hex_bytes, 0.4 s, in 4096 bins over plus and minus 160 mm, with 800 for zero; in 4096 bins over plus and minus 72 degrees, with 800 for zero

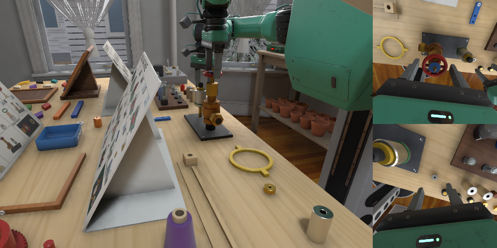R 72 240 958, 1 100 1, -70 0 71, 54. L 82 140 737, 1 100 0, -20 0 98, 74. Base. Camera 344, 0 40 92, 100 0 0

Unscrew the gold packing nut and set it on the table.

8008008008008008008128018018057FC7FD8008E3800800800
